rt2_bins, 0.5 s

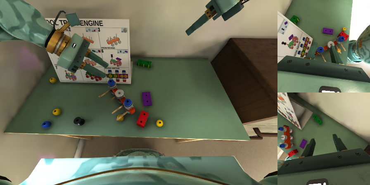R 593 -212 274, 35 36 -87, 71 -71 -1, 58. L 467 130 190, 1 -66 -75, -100 -1 0, 42. Base. Camera 214 0 447, 51 -1 -86, -1 -100 0

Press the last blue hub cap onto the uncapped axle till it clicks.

0 128 128 128 128 128 128 120 128 128 128 128 128 128 157 110 94 170
